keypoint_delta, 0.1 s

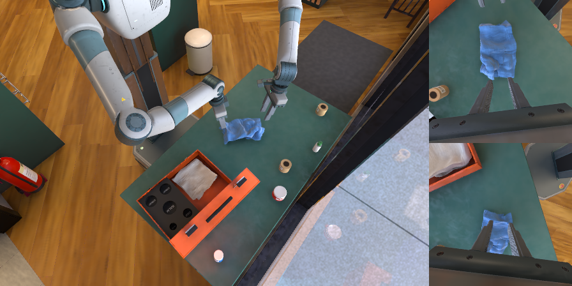R 22 990 675, 14 99 5, -26 -1 97, 40. L 227 991 719, -15 99 -5, -25 1 97, 40. Base. Camera 1103, -1 87 49, 100 1 0

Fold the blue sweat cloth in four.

R499499520487501489505502493 L517499489515500510498500507 B500500500
